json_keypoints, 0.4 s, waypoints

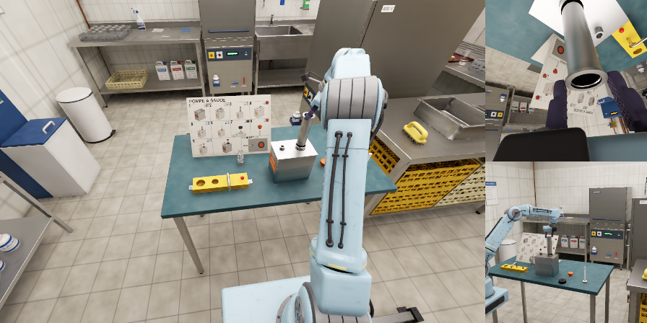R 664 -178 1183, 22 29 -93, -80 60 0, 45. Base. Camera 21 174 1578, 71 -9 -70, -13 -99 0
{"arm": {"points": [637.9, -211.9, 1295.1, 689.9, -197.1, 1183.1, 638.1, -158.2, 1183.0]}, "base": [0.0, 0.0, 0.000]}

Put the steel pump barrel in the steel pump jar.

{"arm": {"points": [637.4, -212.3, 1216.1, 685.5, -194.5, 1104.1, 641.3, -161.3, 1104.1]}, "base": [0.0, -0.1, 0.000]}
